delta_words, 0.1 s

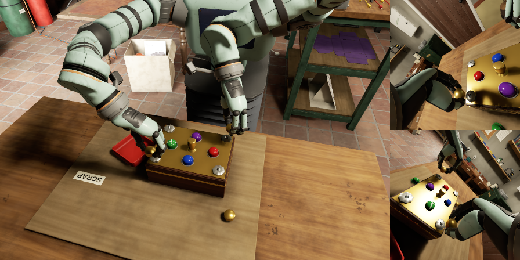R -107 425 372, 0 100 0, 93 0 -36, 17, tips 12 25 104, 20 54 105, 5 56 105. L 80 425 440, 0 100 -1, -40 1 92, 18, tips 13 -24 104, 21 -53 106, 5 -54 105. Base. Camera 558, -1 70 71, 100 2 0

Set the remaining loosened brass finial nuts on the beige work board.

R left 21 down 20 near 22 cw 15 close 15t501515496i499493498m500493497 L right 28 down 20 away 6 cw 16 close 15t502488497i498508497m500503499 B500500500
